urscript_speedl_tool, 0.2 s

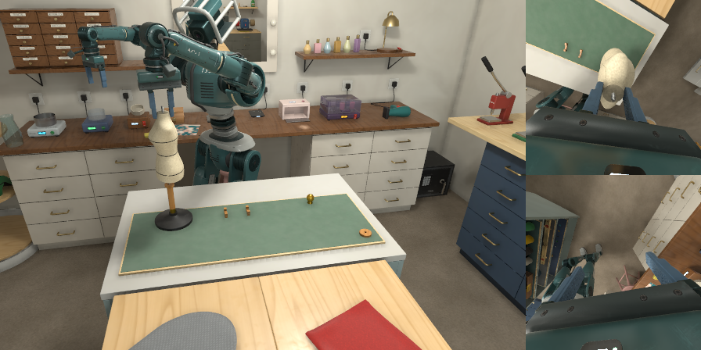R -755 383 1677, 0 100 0, -77 0 64, 110. L -283 315 1004, -1 100 0, -93 -1 -37, 36. Base. Camera 730, 0 45 89, 100 0 0

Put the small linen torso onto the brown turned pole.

speedl(in_tool([0.000, 0.000, 0.000, 0.00, 0.00, 0.00]), a=5) # right
rq_move(0) # right
speedl(in_tool([-0.079, -0.001, 0.005, 0.00, 0.00, 0.00]), a=5) # left
rq_move(255) # left
set_base([0.000, 0.000, 0.00])
